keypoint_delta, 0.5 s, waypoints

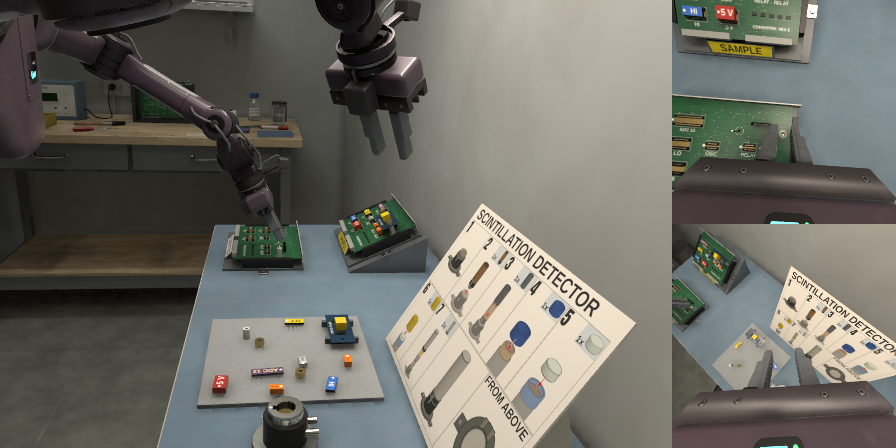R 78 129 716, 30 87 40, 80 -1 -60, 31. L -115 436 1216, 47 88 7, 12 1 -99, 17. Base. Camera 1321, 1 32 95, 100 -4 0

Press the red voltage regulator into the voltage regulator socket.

R500500500499500500499500500 L498477462482501446513501479 B500500500
